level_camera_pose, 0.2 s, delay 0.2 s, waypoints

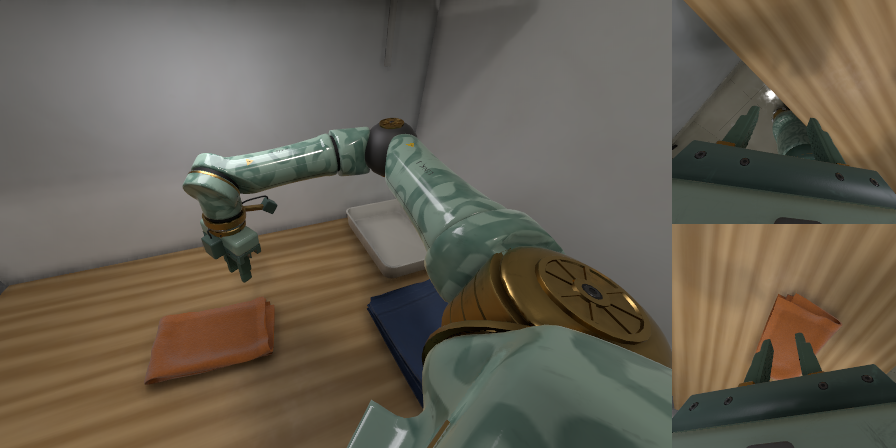R -203 378 360, -6 100 4, 80 8 -59, 32. L -421 378 -86, -7 100 6, 59 -1 80, 67. Base. Head -54 36. Camera 1318, 0 58 81, 100 0 0
R449594340494600504580508441032 L395595229493600506559499580067 B500500500 E500500

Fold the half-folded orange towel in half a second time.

R449595340494600504581508442032 L395595229493600505559500581067 B510520409
